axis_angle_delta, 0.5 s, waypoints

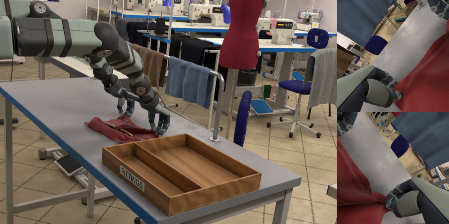R 671 -124 844, 0 0 -100, 100 8 0, 0, tips 13 37 102, 18 48 105, 3 46 104, -11 43 102. L 664 71 837, -1 0 -100, -100 3 1, 7, tips 13 -31 104, 17 -50 105, 4 -51 105, -10 -51 102. Base. Camera -175 -1245 1354, 59 75 -30, 80 -60 9

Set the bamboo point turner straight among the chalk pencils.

right position: 0.0 0.0 0.0; gripper: 0.0; thumb: 0.1 0.8 -0.3; index: 0.0 -0.6 -0.2; middle: 0.0 -0.1 -0.1; ring: 0.0 0.0 0.0
left position: -0.8 -0.5 3.6; rotation: -0.05 0.40 0.92 2.7; gripper: 1.9; thumb: 0.0 0.8 0.0; index: 0.0 -0.5 0.0; middle: 0.0 -0.5 0.0; ring: 0.0 -0.5 0.0
base: 0.0 0.0 0.0
